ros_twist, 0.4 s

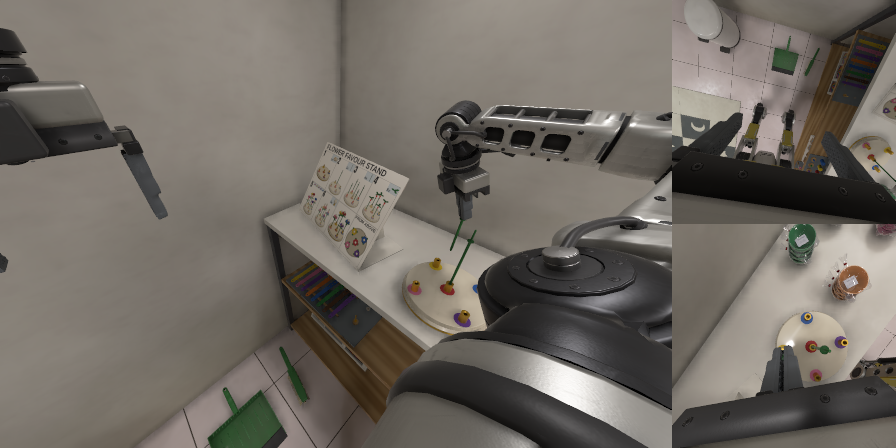R 203 -588 226, -25 -27 -93, -74 67 1, 3. L 404 -14 373, 0 0 -100, 0 -100 0, 110. Base. Head -45 35. Camera 102 -62 503, 58 -58 -57, -71 -71 0

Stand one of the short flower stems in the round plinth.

right_twist: {linear: {x: 0.043, y: 0.029, z: -0.064}, angular: {x: 0.00, y: 0.00, z: 0.08}}
right_gripper: {position: 0.000}
left_twist: {linear: {x: 0.000, y: 0.000, z: 0.000}, angular: {x: 0.00, y: 0.00, z: 0.00}}
left_gripper: {position: 0.110}
cmd_vel: {linear: {x: 0.000, y: 0.000}, angular: {z: 0.000}}
head: {pan: 0.00, tilt: 0.00}
